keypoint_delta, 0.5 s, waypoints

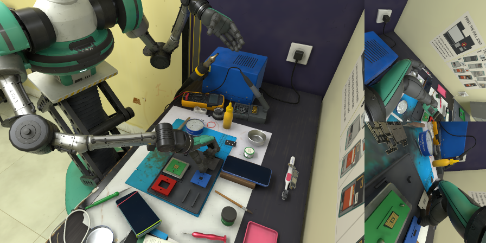R 98 646 536, 55 79 -27, 45 0 89, 27, tips 16 18 107, 16 76 108, 7 44 71, -10 40 63, -21 39 58. L 142 331 795, 3 25 -97, -92 -36 -13, 96, tips 15 12 123, 21 -106 124, 4 -106 125, -13 -107 122, -28 -104 102. Camera 660, 0 66 76, 100 0 0

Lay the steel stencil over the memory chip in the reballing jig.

R461479491507499512493499486t500505499i501494498m500500495r500500495l500501495 L500499500
